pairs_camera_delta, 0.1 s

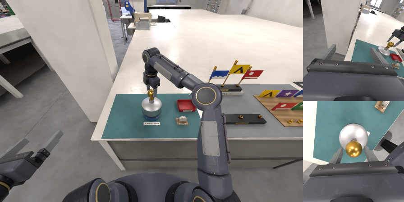R 0 -58 675, 0 71 71, 51 61 -61, 68. L -358 122 346, -10 -48 87, 97 -23 -1, 110. Base. Head 0 45. Camera 666, 0 -71 -71

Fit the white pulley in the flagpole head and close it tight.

R: position x=+0 y=+17 z=+17 | L: position x=+0 y=+0 z=+0 rotation rx=+0.0 ry=-0.1 rz=+0.1 | base forward=+0 left=+0 turn_left=+0.0 | head pan=+0.2 tilt=+0.0
